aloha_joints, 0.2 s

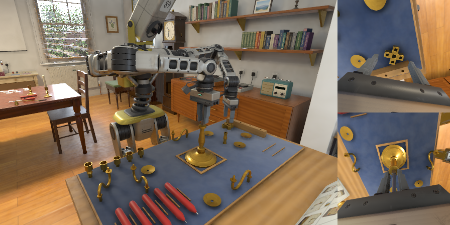R joints 98 2 -99 82 -80 83 162, 420 66 1017, 0 0 -100, -99 -11 0, 21. L joints 34 98 -63 123 -100 62 -90, 275 412 897, 0 0 -100, -87 50 0, 83. Torso joints 464. Base. Camera 941 -452 1316, -78 52 -35, 56 83 -1
[0.587, 1.714, -1.096, 2.147, -1.754, 1.081, -1.578, 0.75, 1.719, 0.032, -1.725, 1.428, -1.400, 1.443, 2.834, 0.19, 0.464, 0.000, 0.000, 0.000]

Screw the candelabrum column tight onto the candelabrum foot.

[0.587, 1.714, -1.096, 2.147, -1.754, 1.081, -1.578, 0.75, 1.712, 0.032, -1.716, 1.427, -1.407, 1.451, 2.669, 0.19, 0.464, 0.000, 0.000, 0.000]
